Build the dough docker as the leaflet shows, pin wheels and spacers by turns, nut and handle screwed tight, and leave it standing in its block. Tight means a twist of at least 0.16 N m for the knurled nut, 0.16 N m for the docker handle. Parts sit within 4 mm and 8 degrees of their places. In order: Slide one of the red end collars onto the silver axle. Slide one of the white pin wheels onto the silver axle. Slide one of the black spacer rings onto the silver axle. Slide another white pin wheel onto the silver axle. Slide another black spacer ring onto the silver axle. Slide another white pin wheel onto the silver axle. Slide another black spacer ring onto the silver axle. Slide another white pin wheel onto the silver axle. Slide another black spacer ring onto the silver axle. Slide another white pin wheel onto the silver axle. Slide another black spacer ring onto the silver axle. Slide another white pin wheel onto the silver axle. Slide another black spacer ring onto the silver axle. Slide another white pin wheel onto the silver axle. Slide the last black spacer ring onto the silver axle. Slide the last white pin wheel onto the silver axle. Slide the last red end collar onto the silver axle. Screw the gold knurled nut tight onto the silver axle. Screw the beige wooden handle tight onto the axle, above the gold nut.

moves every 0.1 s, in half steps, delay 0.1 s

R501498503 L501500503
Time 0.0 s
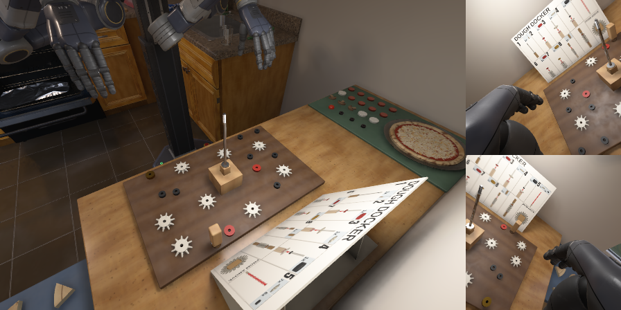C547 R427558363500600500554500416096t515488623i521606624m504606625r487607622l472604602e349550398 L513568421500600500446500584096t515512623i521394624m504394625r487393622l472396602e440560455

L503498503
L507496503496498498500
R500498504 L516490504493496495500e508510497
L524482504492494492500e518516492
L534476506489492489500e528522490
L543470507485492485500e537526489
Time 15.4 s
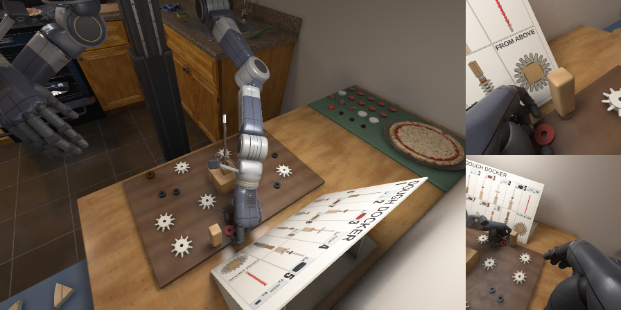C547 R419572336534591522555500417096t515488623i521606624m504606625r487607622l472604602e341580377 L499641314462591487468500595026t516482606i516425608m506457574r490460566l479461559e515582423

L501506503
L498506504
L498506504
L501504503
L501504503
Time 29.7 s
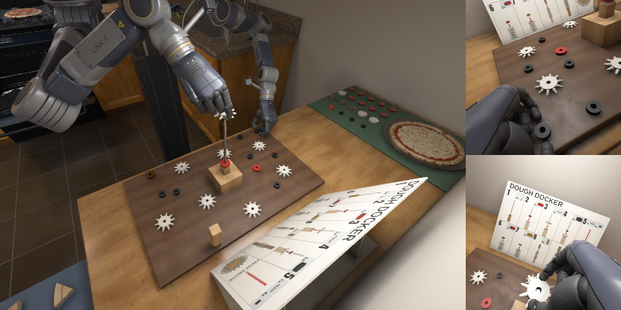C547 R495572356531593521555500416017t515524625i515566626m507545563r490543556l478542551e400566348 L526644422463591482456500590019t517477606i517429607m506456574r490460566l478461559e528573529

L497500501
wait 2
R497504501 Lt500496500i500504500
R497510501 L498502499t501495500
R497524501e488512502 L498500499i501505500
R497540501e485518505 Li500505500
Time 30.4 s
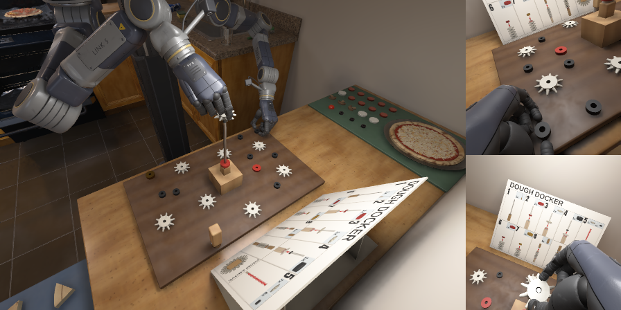C547 R495573356531593520555500416017t515524625i515566626m507545563r490543556l478542551e400567348 L525644422463591482456500590016t517475606i517432607m506456574r490460566l478461559e528573529

R498554499 Li501505500
R497564501 Lt500498500i501505500
R497570501 L497498501t500498500i501505500
R497570501 Li500502500
R497568501e479538519 L497494501t500499499i500501499
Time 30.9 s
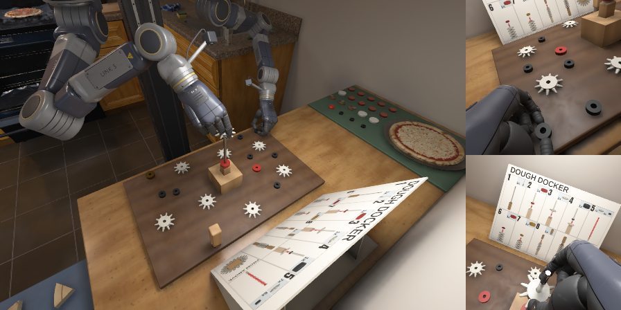C547 R495587356531593521555500416017t515524625i515566626m507545563r490543556l478542551e395577352 L525644422463591482456500590010t518472606i518438608m506457574r490460566l478461559e528573529

R497568501e479534519 L497488501t500498499i500502498m500500497r500500497l501499498
R497568501e482536521 L497474501t500499499
R497564501e484536522 L497462501t500498499i500504499m500500497r500500497l501500497
R497554501e488528519 L498454499m500500497r500500497l500500498
R497542501e489520515 L497452501m500500497l500500498
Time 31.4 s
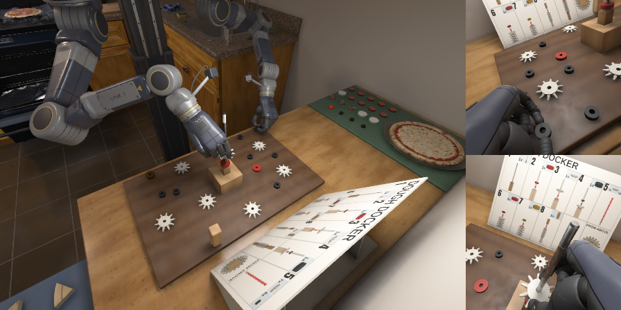C547 R495608356531593521555500416017t515524625i515566626m507545563r490543556l478542551e390587357 L525639422463591482456500590008t517471606i518438607m506457571r490460563l479461557e528571530

R497524501 L497462501m500500497r500499498
R497512501 L500474500
Lr500499499l500499499
L497496501
hold
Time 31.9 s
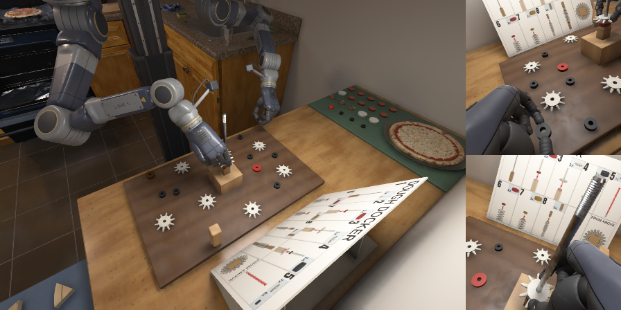C547 R494615356531593520555500416017t515524625i515566626m507545563r490543556l478542551e388590360 L525631422463591482456500590008t517470606i518438608m506456568r490459561l479461555e529567531

hold
R497500501t500511498i501490498 L497492492
Rt500504499i500497499 L494482482
Rt500499500i500501500 L487468469
Rt500497500i500502500 L484456456501502498500
R496494498t500496500i500503500 L480444444
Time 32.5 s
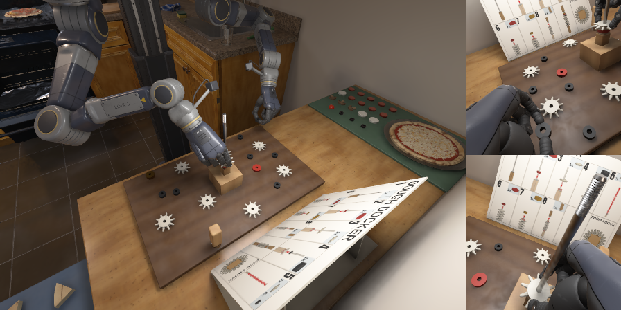C547 R495615356531593520555500416017t515523625i515567626m507545563r490543556l478542551e388590360 L525628419463591482456500590008t517470606i518438608m506456568r490459560l479460554e532567528

R493490497t500496500i500504500 L477438436
R482484490t500492500i500510500m500499505r500498504l501498503 L476436433
R471482481t500495500m500499506r500499503l500499503 L477434432e552486418
R454486470501496498500i500505499m500500506r500498507l501498506 L477434432e550476413
R440496457501490498500m500500506r500499504l500499504 L476436433e542472411
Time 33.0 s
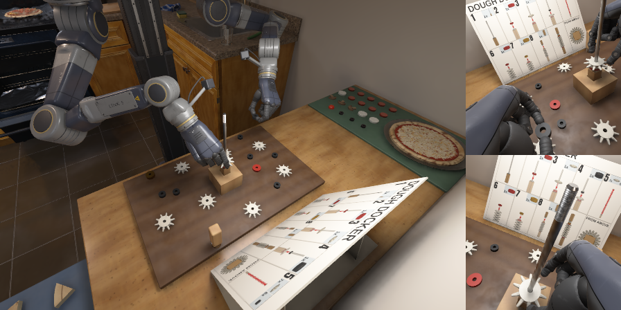C547 R492613354531593520555500416028t515517625i514575626m507544565r490542558l478541553e385589360 L520612402463591483457500590008t517470606i518438608m506456568r490459560l479460554e545567510

R432508445500486500500m500500505r500500504l500500503 L476434433e535466408
R428520439501482498500m500499504r500500502l500500502 L478434434
R428530435501476498500r500500502 L478436434
R429536431501474498500l501499502e450490516 L478436434
R430538429503472499500r500500502 L478436434
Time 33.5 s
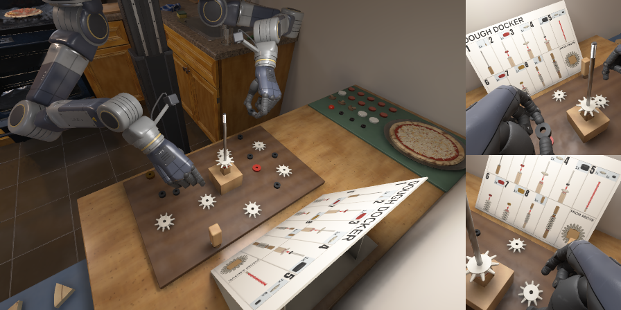C547 R473616338528592526567500426031t515515625i515578625m507543574r490541564l478540558e367590365 L513592381463591483457500590008t517470606i518438608m506456568r490459560l479460554e554558485

R432540434503472499500r500499501 L477438436e501456420
R441542444501476498500r500499501 L473444441e496458427
R452544455499482497500 L468452447e492464431
R469544471498488499500 L467466460
R483540484500492500500 L471478472
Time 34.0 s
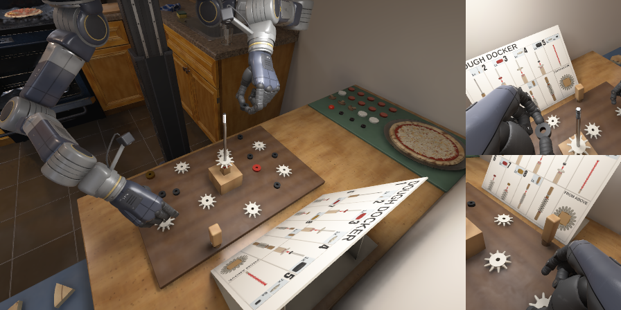C547 R457626322524591533581500442031t515515625i515578625m507543574r490540566l479539560e362589367 L507578365463591483457500590008t517470606i518438608m506456568r490459560l479460554e553546463

R493532495 L478488486
R497520501 L483496493
R500508504 L492498499
hold
hold
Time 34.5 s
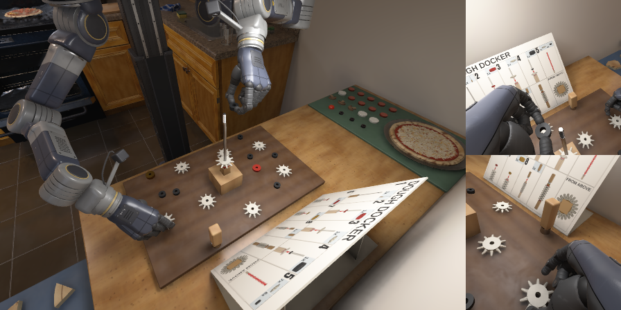C547 R454635319522591534584500446031t515515625i515578625m507543574r490540566l479539560e363591368 L500574358463591483457500590008t517470606i518438608m506456568r490459560l479460554e551544456

hold
hold
hold
R501498503
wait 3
R499500502 L493500501
R497504501500502500500 L484500497
R497508501 L475500492
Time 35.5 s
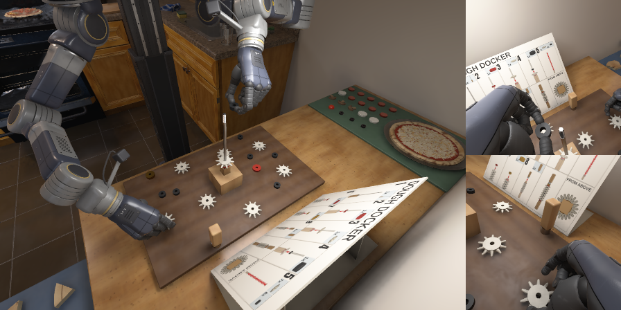C547 R454635319522591534584500446031t515515625i515578625m507543574r490540566l479539560e364591368 L500574358463591482457500590008t517470606i518438608m506456568r490459560l479460554e551544455

R495510502500502500500 L472502490
R497510503 L481506494
R499508502 L492508499
R499506502 L497508503e499500497
R499506502 L498508504t500499500i501504497
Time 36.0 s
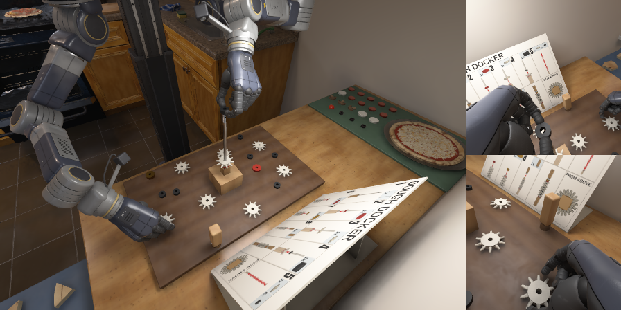C547 R453638319523591534583500444031t515515625i515578625m507543574r490540566l479539560e364593369 L495575356464591483457500590008t517470606i518438608m506456568r490459560l479460554e550544451

L501506503
R501502503 L501506503
hold
hold
hold
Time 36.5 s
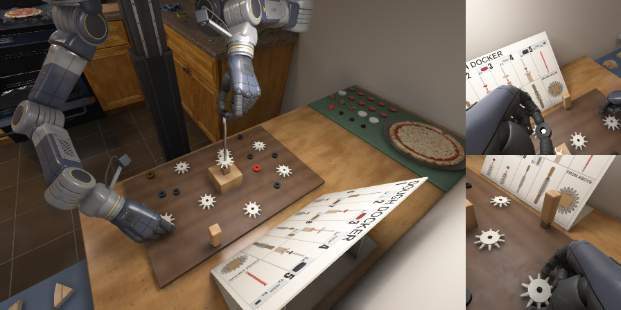C547 R453640319523591534583500444031t515515625i515578625m507543574r490540566l479539560e364593369 L495577356463591482457500590008t517470607i518438607m506456568r490459560l479460554e550544451

R499500502t500506499i500495500 L498502504
L498506504
L499518502
Rt500504500i500496500 L499530502
Ri500496500 L499542502e501520503
Rt500503500i500496500 L501550503e499524502
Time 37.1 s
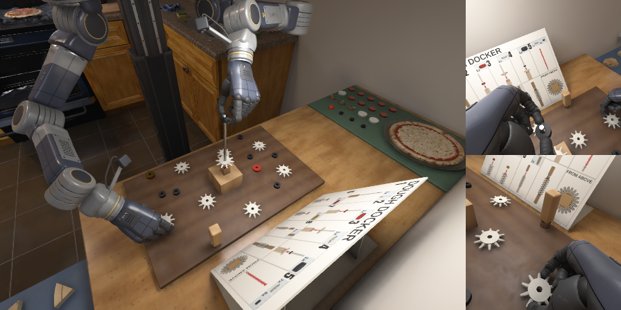C547 R453640318523591534583500444023t515520624i515573625m507543574r490540566l479539560e364593369 L495581356463591483457500590008t517470607i518438607m506456568r490459560l479460554e550547451

Rt500504500i500496500 L501554503i500504499r499499499e500530504
R501498503t500505500i500496500 L500556504e498532504
Ri500495500 L498558504e498532504
R498496504t500505500i500495500 L499558502
R498494504t500506500i501494500 L501558503
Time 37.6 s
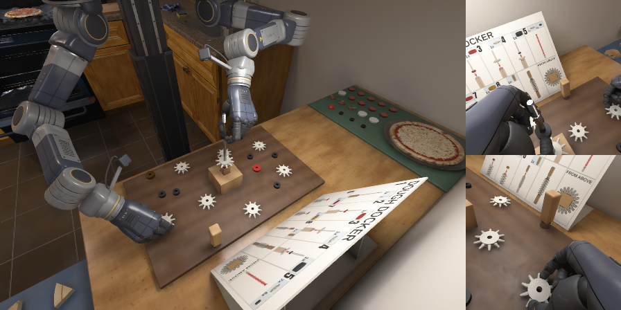C547 R453640318523591534583500444018t515523625i515569625m507543574r490540566l479539560e364593369 L495596356463591483457500590008t518470607i518438608m506456568r490458560l478460554e550555452

R501488503t500502499i501497499 L501556503
R499474502t500506498i501493498r500500499l500500499 L499554502
R499460502t501511497i502489497m500500497r500500497l500500498e491480490 L498550504e495526502
R499454502t501514497i501488497l501500497e490476487 L498540504e495518502
R499452502m500500497r500500497e492480488 L501530503
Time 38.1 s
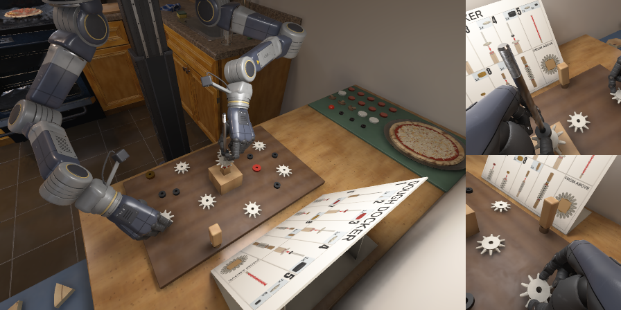C547 R453636319523591534583500444017t515523624i515568625m507543574r490540565l479539559e363591368 L495611356463591483457500590008t518470607i518439608m506456568r490458559l478460554e548564454

R499460502i501488497m500500497r500500497l501501497 L501518503
R499474502m500500497 L499508502
R501486503m500500497r500500497l500500498 L499502502
Rm500500497r500501497l500500498
hold
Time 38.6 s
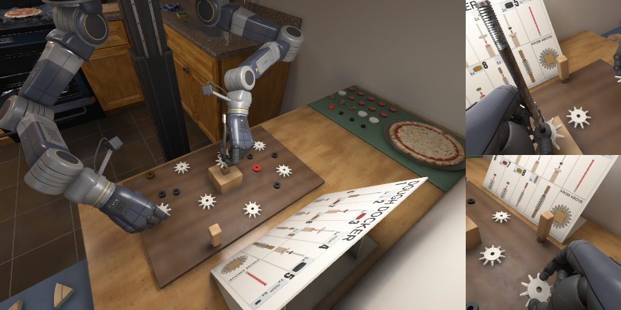C547 R453626319523591534583500444016t515524624i515567625m507543568r490540561l479540555e361588366 L495617356463591483457500590008t518470607i518439608m506456568r490458559l478460554e548567454

Rm500500497r500501497l500501498
R501498503 Li500503499
R504490506 L501500503i500501500
R511478511498502499500m500501498r500501499l500501499 L501502503t500501500i500499500
R519462517 Lt500503500i500498500
